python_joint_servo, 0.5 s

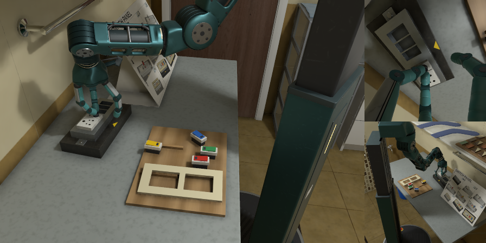R joints -59 28 69 -40 -97 -92, 370 355 95, 1 1 -100, -83 55 0, 35, tips 0 -9 153, 53 31 152, -6 3 152. Torso joints 795. Base. Camera -264 747 572, 51 -63 -59, -77 -64 2
arm.servo_j([-1.038, 0.493, 1.204, -0.701, -1.695, -1.604])
arm.gripper.move(0.035)
arm.move_thumb(0.000, -0.009, 0.153)
arm.move_index(0.053, 0.031, 0.152)
arm.move_middle(-0.006, 0.003, 0.152)
torso.move(0.795)
base.move(0.000, 0.000, 0.000)

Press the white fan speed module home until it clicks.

arm.servo_j([-1.085, 0.325, 1.552, -0.704, -1.840, -1.409])
arm.gripper.move(0.036)
arm.move_middle(-0.008, 0.004, 0.153)
